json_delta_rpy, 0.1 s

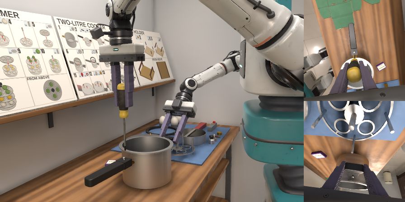R 396 -175 100, 22 67 -71, -95 31 0, 53. L 476 72 284, 0 0 -100, 96 -29 0, 29. Base. Camera 194 789 412, 26 -95 -16, -97 -26 -3

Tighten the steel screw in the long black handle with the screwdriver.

{"right": {"grip": 0.34}, "left": {"position": {"x": 0.3, "y": 1.3, "z": -1.6}, "rotation": {"roll": 0.0, "pitch": 0.0, "yaw": 0.8}, "grip": 0.00}}
